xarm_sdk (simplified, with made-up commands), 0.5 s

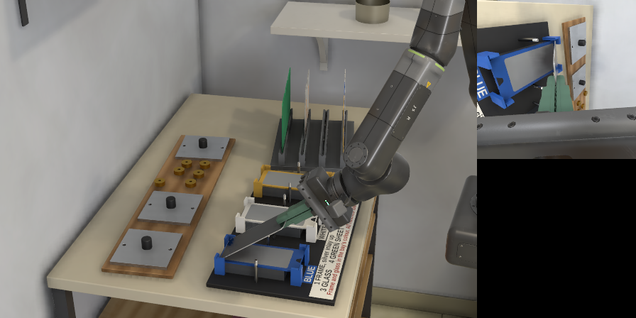R 455 304 130, 80 10 -59, 59 8 81, 1. Base. Camera 17 1526 948, 35 -81 -47, -92 -39 -2
arm.set_servo_cartesian([454.6, 304.0, 129.7, 126.2, 0.0, 97.3])
arm.set_gripper_position(4)
base.move(0.0, 0.0, 0.0)

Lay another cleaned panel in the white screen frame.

arm.set_servo_cartesian([450.9, 302.8, 121.3, 126.2, 0.0, 97.3])
arm.set_gripper_position(151)
